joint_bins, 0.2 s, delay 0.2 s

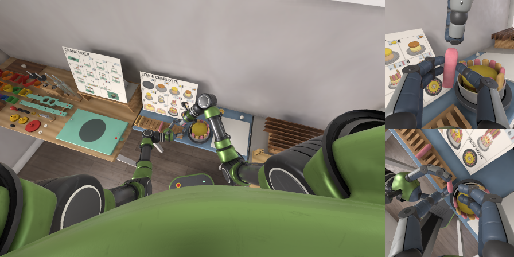R joints -14 3 110 48 -104 80, 480 -21 210, 26 22 -94, 54 -84 -5, 32, tips 0 -25 145, 12 24 146, -12 24 147. L joints 1 0 70 80 -92 -38, 492 1 155, 55 -83 8, -78 -54 -31, 20, tips 0 20 145, 12 -17 147, -12 -18 147. Torso joints 770. Base. Camera 93 -8 933, 41 -6 -91, -14 -99 0

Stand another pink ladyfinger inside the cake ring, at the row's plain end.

128 128 125 127 130 126 63 128 128 128 128 128 128 128 128 128 128 128 128 128 128 128 10 128 128 128 128 128 128 128 128 128 128 128 128 128
